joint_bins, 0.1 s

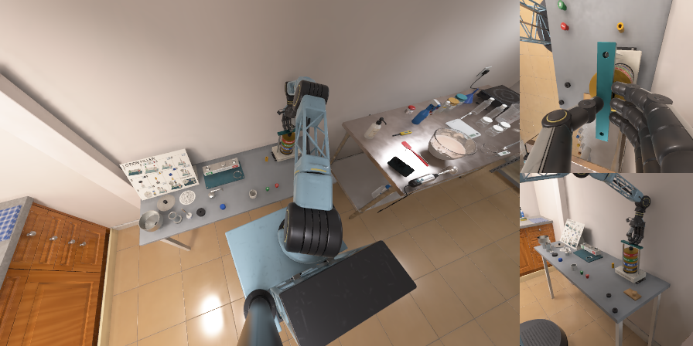R joints 31 78 10 46 -16 73 -16, 791 -399 288, -28 3 -96, 96 -6 -28, 10, tips 0 -17 174, 30 17 178, 0 16 178, -30 16 178. Torso joints 845. Camera 3 176 1201, 48 -20 -85, -39 -92 0

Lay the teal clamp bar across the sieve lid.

128 129 128 127 128 128 128 0 128 128 128 128 128 128 128 128 128 128 128 128 128
